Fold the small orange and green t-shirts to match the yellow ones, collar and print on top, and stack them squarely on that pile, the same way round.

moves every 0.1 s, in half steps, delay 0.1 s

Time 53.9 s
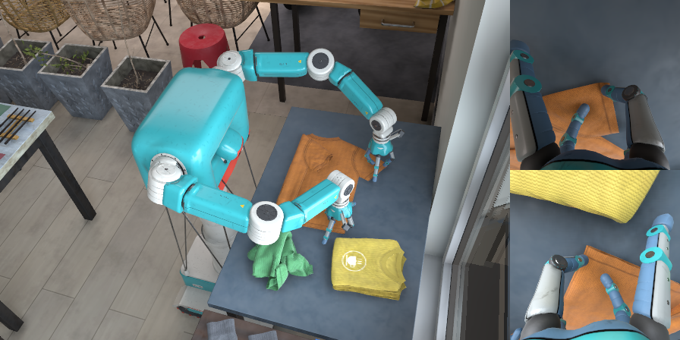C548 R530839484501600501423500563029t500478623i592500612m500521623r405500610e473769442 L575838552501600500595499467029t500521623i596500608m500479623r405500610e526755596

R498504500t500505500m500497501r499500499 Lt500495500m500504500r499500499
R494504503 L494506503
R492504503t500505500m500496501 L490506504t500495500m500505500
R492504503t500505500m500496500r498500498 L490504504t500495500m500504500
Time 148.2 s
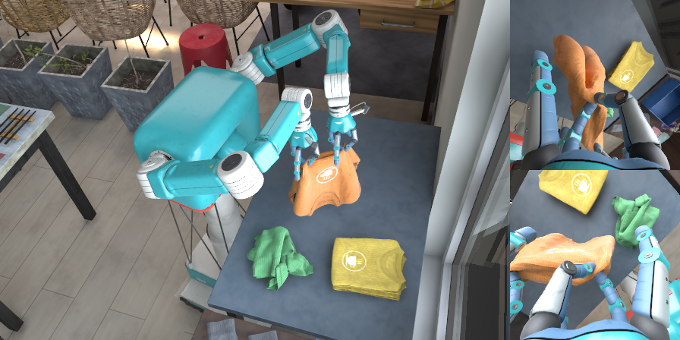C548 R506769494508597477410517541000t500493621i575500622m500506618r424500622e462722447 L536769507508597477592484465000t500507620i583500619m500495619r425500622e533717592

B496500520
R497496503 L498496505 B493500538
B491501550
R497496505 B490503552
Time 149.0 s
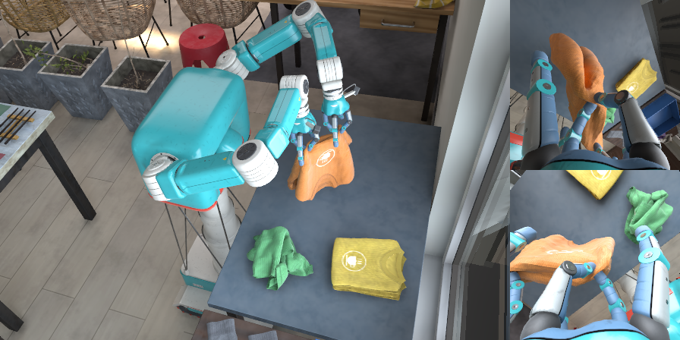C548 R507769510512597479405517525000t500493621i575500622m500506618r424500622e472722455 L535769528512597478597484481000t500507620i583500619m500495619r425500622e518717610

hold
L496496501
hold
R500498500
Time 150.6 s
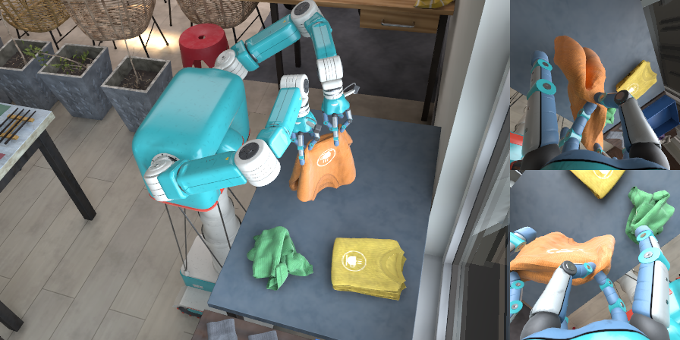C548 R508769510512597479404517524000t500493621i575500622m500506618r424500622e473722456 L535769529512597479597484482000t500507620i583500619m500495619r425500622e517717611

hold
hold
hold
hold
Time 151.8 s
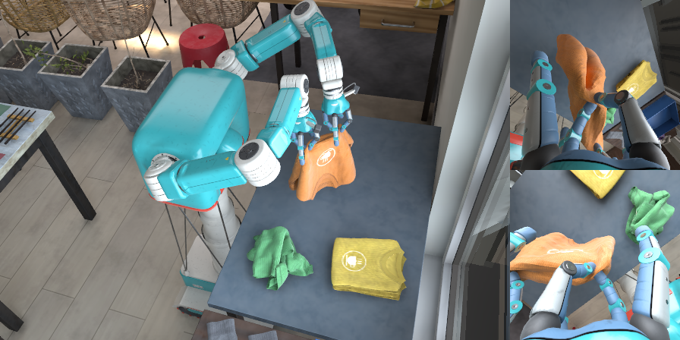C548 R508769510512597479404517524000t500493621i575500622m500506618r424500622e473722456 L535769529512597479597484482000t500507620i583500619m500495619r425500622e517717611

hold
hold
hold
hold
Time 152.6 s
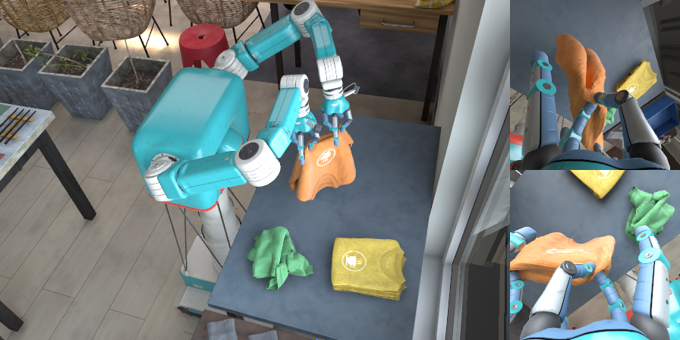C548 R508769510512597479404517524000t500493621i575500622m500506618r424500622e473722456 L535769529512597479597484482000t500507620i583500619m500495619r425500622e517717611

hold
hold
hold
hold
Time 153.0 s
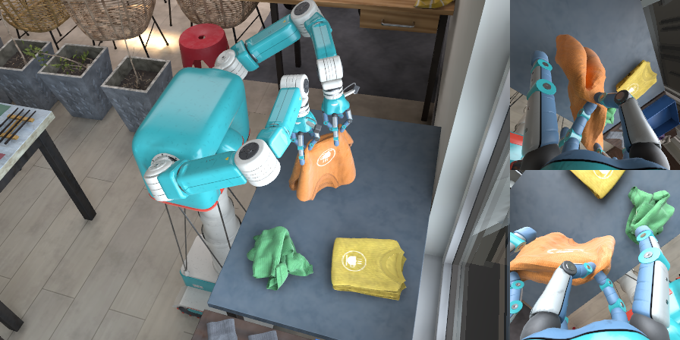C548 R508769510512597479404517524000t500493621i575500622m500506618r424500622e473722456 L535769529512597479597484482000t500507620i583500619m500495619r425500622e517717611

hold
hold
hold
hold
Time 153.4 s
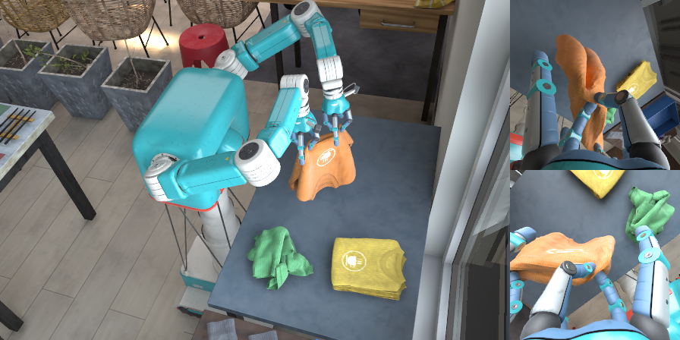C548 R508769510512597479404517524000t500493621i575500622m500506618r424500622e473722456 L535769529512597479597484482000t500507620i583500619m500495619r425500622e517717611

hold
hold
hold
hold
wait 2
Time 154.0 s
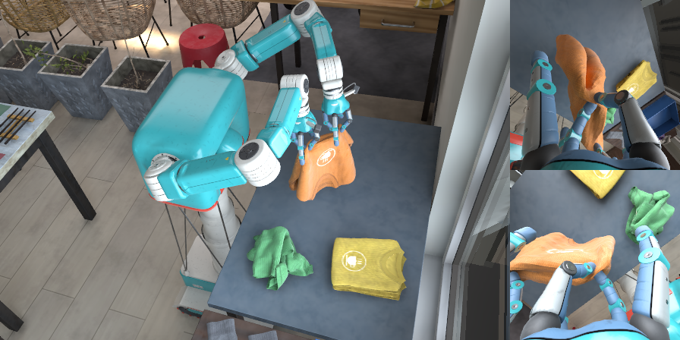C548 R508769510512597479404517524000t500493621i575500622m500506618r424500622e473722456 L535769529512597479597484482000t500507620i583500619m500495619r425500622e517717611

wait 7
R497496505502502500500 L498496502502502500500
R495496509504506501500 L498496502504506501500
R496498513504508501500 L501498504504508501500
R494498515506508501500 L501498506506510501500
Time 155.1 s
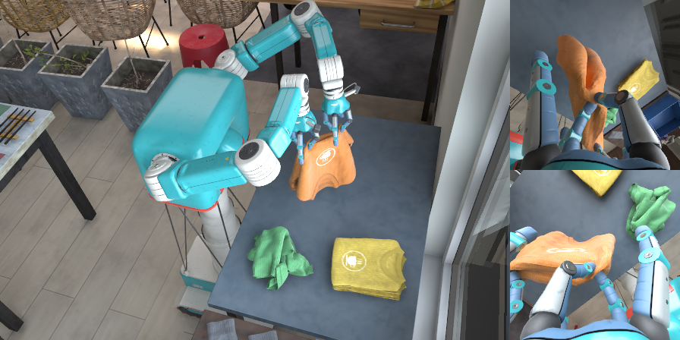C548 R507769511511597480405516527000t500493621i575500622m500506618r424500622e473722456 L535769529511597480597485479000t500507620i583500619m500495619r425500622e517717611

R493498519509510503500 L501498508508512501500
R493498521509512503500 L499498508510514500500
R492498526511514502500 L499498508511516502500
R491498530512516502500 L500500512512516502500
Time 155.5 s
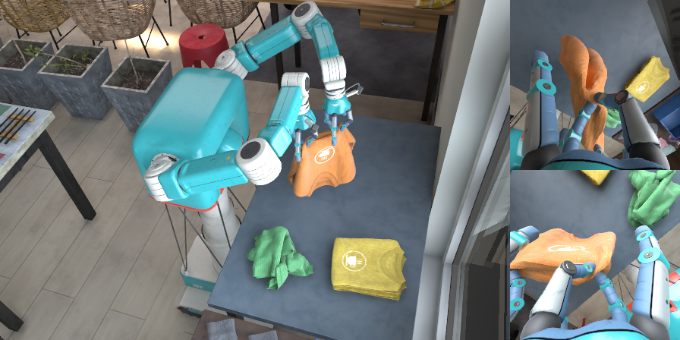C548 R506769516508599485407513536000t500493621i575500622m500506618r424500622e474723457 L536769531508599486594488469000t500507620i583500619m500495619r425500622e518718609

R491500534512518502500 L500500514512518502500
R491502536515520504500 L500500514514522502500
R490502540517522503500 L499502516517524503500
R491504544517524503500 L497504519519526503500
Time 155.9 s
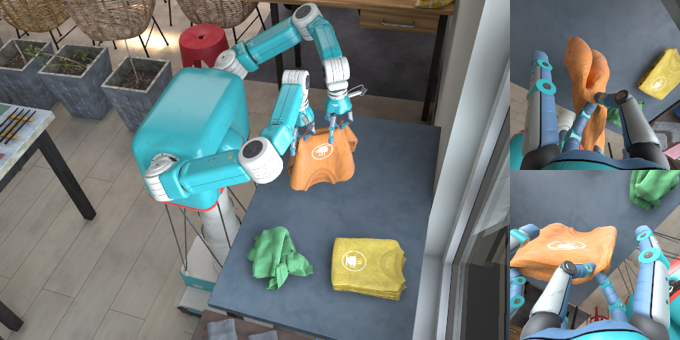C548 R505770523504600495413506549000t500493621i575500622m500506618r424500622e475724460 L536770534505600495589494455000t500507620i583500619m500495619r425500622e518718607

R491504544517524505500 L497504521519526503500
R489504546519524505500 L497504521517526503500
R489506546519526503500 L497506521517526503500
R489506546519524503500e504506512 L497506521519526503500
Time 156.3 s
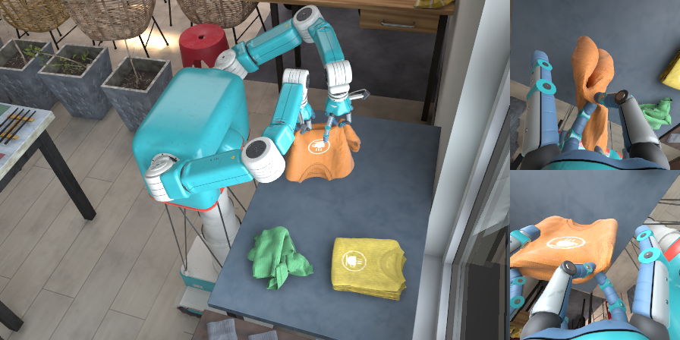C548 R503771533501600508424496565000t500493621i575500622m500505618r424500622e476727462 L535771538502600507578503438000t500507620i583500619m500495619r425500622e519719605

R489508548519522503500 L498508523518526501500
R490510550520522501500 L496510525520524501500
R489516556522522499500 L493516530522522499500
R490522562522520497500 L491522532523520494500
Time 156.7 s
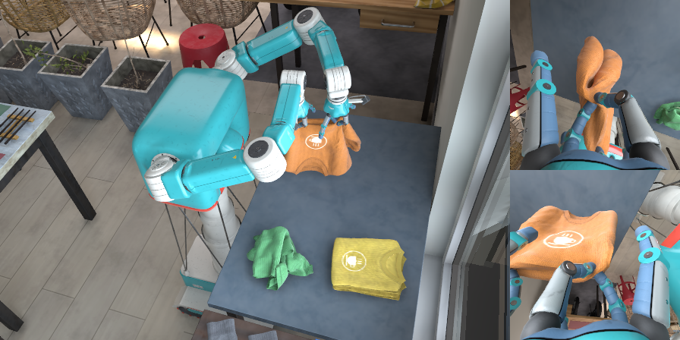C548 R502774544503598522436485575000t500493621i575500622m500505618r424500622e477729465 L535774544502598522566515426000t500507620i583500619m500495619r425500622e519720603

R490526564523520494500 L489526534523520494500
R491530560523520494500 L489530534523520494500
R491534548523518494500 L488532528521520495500
R491532534521518495500e503518493 L489532520519518495500
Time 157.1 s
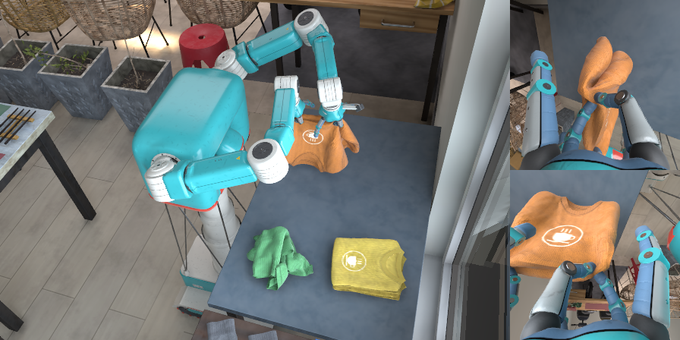C548 R501780557510593536447474581000t500493621i575500622m500505618r424500622e479734468 L533780551510592537554526420000t500507620i583500619m500495619r425500622e519721602

R487528508510512498500 L488530502510512498500e503508483
R483526484498504502500 L485526482496506501500e503508483
R480526463490502504500 L480524461488502504500
R475526447486500504500 L477526447486500504500
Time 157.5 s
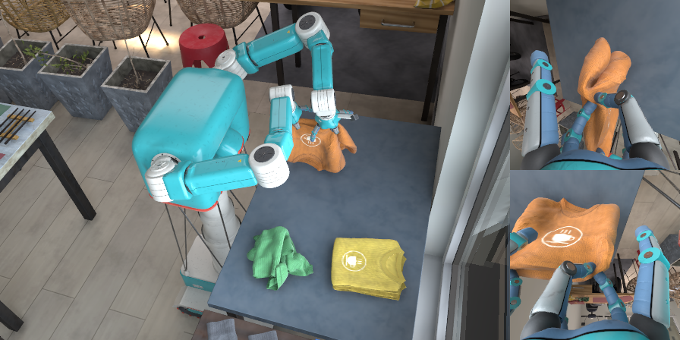C548 R498787558513591540453470583000t500493621i575500622m500505618r424500622e479737466 L530787550514591540548529417000t500507620i583500619m500495619r425500622e520722599

R477526443485500504500 L476526441485498504500
R479528445485500504500 L479528443483498505500
R480530451485500504500 L480530451483500505500
R481530454485498504500 L480530452485500504500
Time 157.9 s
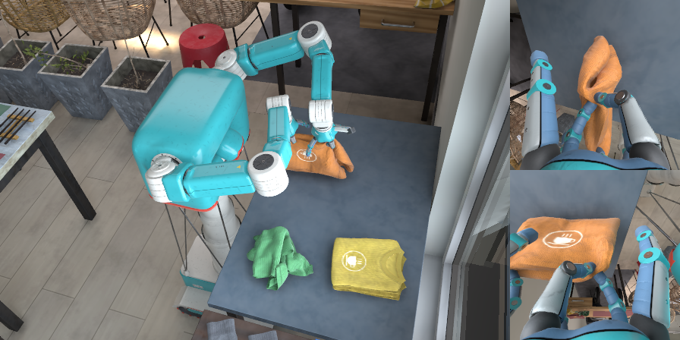C548 R494794545511595530454478586000t500493621i575500622m500505618r424500622e479737459 L526794538510595530548522415000t500507620i583500619m500495619r425500622e521727593

R483530456485498506500 L483530454485500506500
R483532456485500506500 L483532456485500506500
R483534458485500504500 L483534456485500504500
R483534458485500504500 L483534458485500504500
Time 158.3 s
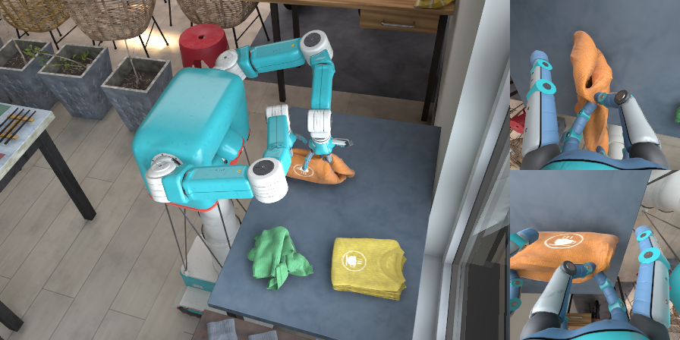C548 R490801536506598519455486588000t500493621i575500622m500505618r424500622e478739455 L522801528506598520547515413000t500507620i583500619m500495619r425500622e522732588

R484536460486500504500 L484534460486500504500
R484538462488500504500 L486536462486500504500
R484538462490500504500e498510484 L486538462488500504500
R484540462490500504500e496508488 L484540462488500504500
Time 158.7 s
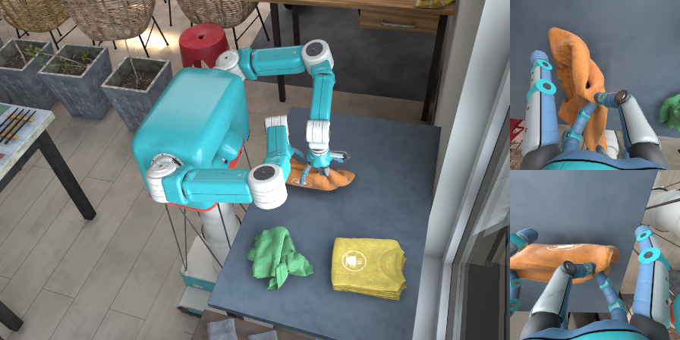C548 R487810527503599510455493589000t500493621i575500622m500505618r424500622e478741452 L519810519503599510546507412000t500507620i583500619m500495619r425500622e522739584

R486542464488500504500 L484542464488500504500e499532480
R485542466488500504500 L486542466490500504500
R489534467492500501500 L488534465490500502500
R485538468494500503500 L485540470492500501500
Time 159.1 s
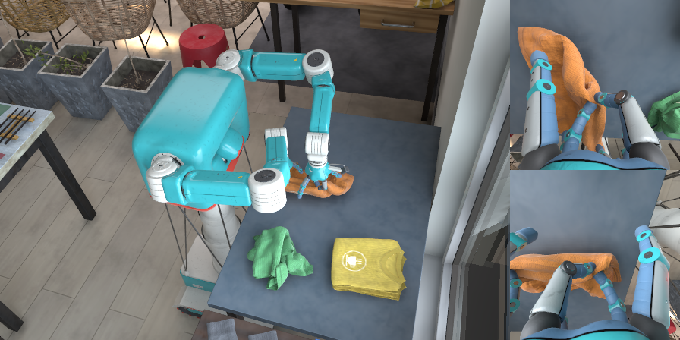C548 R484819519501600502455498589000t500493621i575500622m500505618r424500622e477743449 L517819511501600503546502411000t500507620i583500619m500495619r425500622e522745579

R489532471 L489532471
R490530475498500500500 L490528475
R489524480 L490524477
R491522481 L491522479500500500500
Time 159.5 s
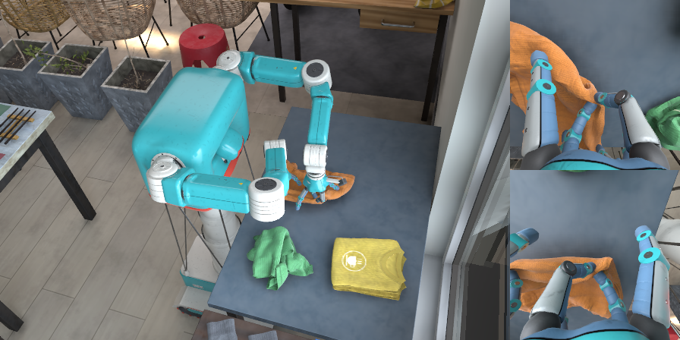C548 R482826512500600500455500589000t500493621i575500622m500505618r424500622e476747446 L514826505500600500546500411000t500507620i583500619m500495618r425500622e521751574

R493518483 L493518483
R494516485 L494514487
R494512489 L494510489
R495508493 L494508491
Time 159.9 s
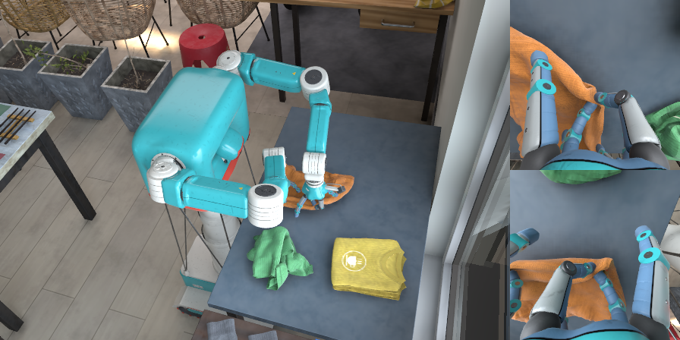C548 R481831509500600500455500589000t500493621i575500622m500505618r424500622e475750443 L513831501500600500546500411000t500507620i583500619m500495618r425500622e519754569

hold
hold
hold
R498498500
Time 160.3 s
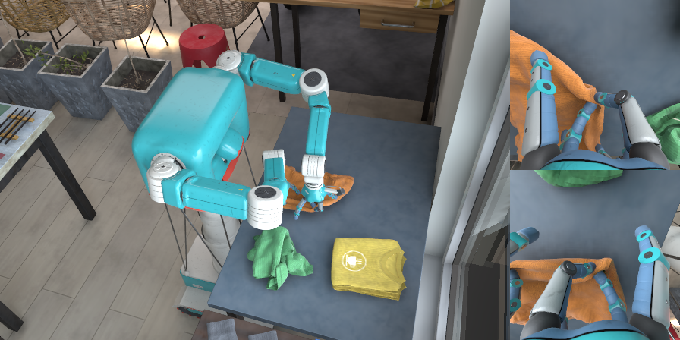C548 R481832508500600500455500589000t500493621i575500622m500505618r424500622e475751442 L513832500500600500546500411000t500507620i583500619m500495618r425500622e518755568

hold
hold
R498498500
hold
